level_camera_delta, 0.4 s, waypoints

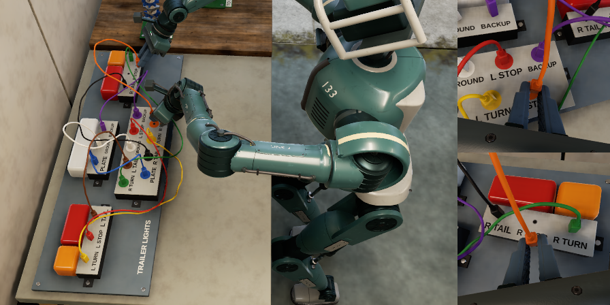R -276 1122 1122, -58 78 -22, -36 0 93, 12. L -210 1122 900, -53 80 28, 47 1 88, 12. Base. Camera 1214, 0 83 57, 100 0 0

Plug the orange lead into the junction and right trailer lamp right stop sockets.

R496504499500500500488 L500500500500500500488
